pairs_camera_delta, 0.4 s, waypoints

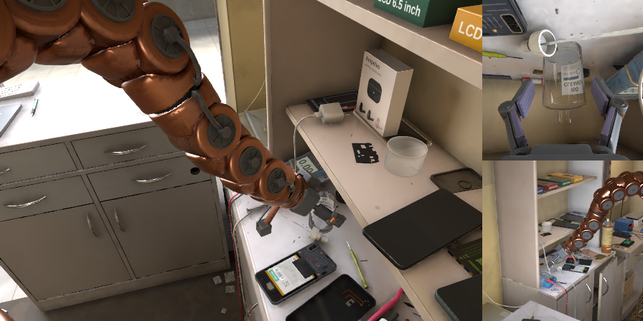R 177 99 700, 67 33 67, -46 -51 72, 79. Camera 1266, -8 -79 -61

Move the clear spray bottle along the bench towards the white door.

position x=+0 y=+0 z=+0 rotation rx=+0.2 ry=-0.2 rz=+0.3 grip=-29
